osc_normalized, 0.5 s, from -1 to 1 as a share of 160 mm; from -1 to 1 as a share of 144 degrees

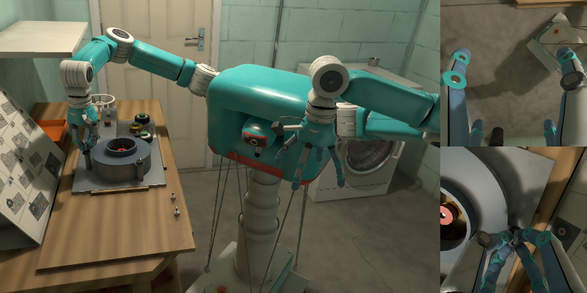R 510 -361 108, 1 0 -100, 32 -95 1, 9, tips 0 -11 123, 12 0 123, 0 12 123, -12 0 122. L 394 261 209, 0 0 -100, 0 -100 0, 126, tips 0 73 123, 73 0 123, 0 -73 123, -73 0 123. Base. Camera 1054 435 603, -75 -46 -47, -55 83 6

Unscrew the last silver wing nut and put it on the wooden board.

[-0.001, 0.008, 0.054, 0.001, 0.002, 0.225, 1.00, 0.000, 0.000, 0.000, 0.000, 0.000, 0.000, 0.000, 0.000, 0.000, 0.000, 0.000, 0.000, 0.000, 0.000, 0.000, 0.000, 0.000, 0.000, -1.00, 0.000, 0.000, 0.000, 0.000, 0.000, 0.000, 0.000, 0.000, 0.000, 0.000, 0.000, 0.000, 0.000, 0.000, 0.000]
